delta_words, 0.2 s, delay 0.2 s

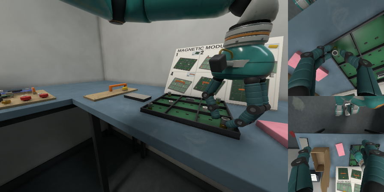R 232 -144 -9, 0 100 0, -84 0 54, 126, tips 0 -75 146, 12 74 147, -12 74 147. L 187 106 202, 0 100 1, -39 -1 92, 20, tips 0 18 145, 12 -18 147, -12 -18 147. Base. Head 33 16. Camera 941, 0 27 96, 100 0 0

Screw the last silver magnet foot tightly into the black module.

R right 0 L right 0 ccw 17 close 1t500500500i500500500m500500500 B500500500 E499500
